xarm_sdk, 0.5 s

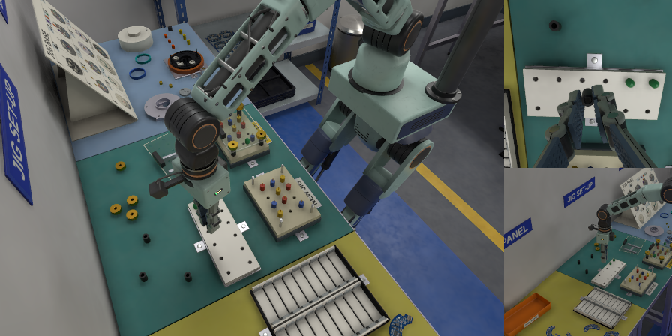R 609 141 107, 0 1 -100, 25 -97 -1, 14. Base. Camera 725 527 756, -32 -56 -77, -87 49 0
arm.set_servo_cartesian([609.4, 141.0, 106.9, -179.6, -0.4, 14.6])
arm.set_gripper_position(84)
base.move(0.0, 0.0, 0.0)

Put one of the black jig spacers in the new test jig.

arm.set_servo_cartesian([490.4, 182.2, 108.8, -179.7, 0.2, 18.9])
arm.set_gripper_position(0)
base.move(-0.1, 0.2, 0.0)
